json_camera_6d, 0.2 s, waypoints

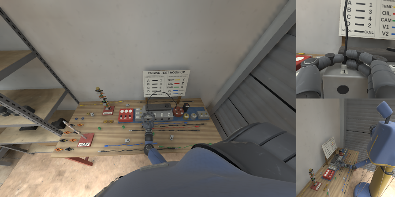R 1 152 1037, -2 -79 62, 100 -2 1, 4, tips 0 -15 159, 15 9 160, -15 12 161. Base. Camera 988, 0 -66 -75
{"arm": {"position": [0.001, 0.152, 1.037], "rotation": [-0.010, -0.619, -0.785, 1.000, -0.024, 0.007], "gripper": 0.004, "thumb": [0.000, -0.015, 0.159], "index": [0.015, 0.009, 0.160], "middle": [-0.015, 0.012, 0.161]}, "base": [0.000, 0.000, 0.000]}

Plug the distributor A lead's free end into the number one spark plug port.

{"arm": {"position": [0.000, 0.153, 1.037], "rotation": [-0.007, -0.618, -0.786, 1.000, -0.023, 0.009], "gripper": 0.000, "thumb": [0.000, -0.011, 0.156], "index": [0.015, 0.010, 0.158], "middle": [-0.015, 0.010, 0.158]}, "base": [0.000, 0.000, 0.000]}
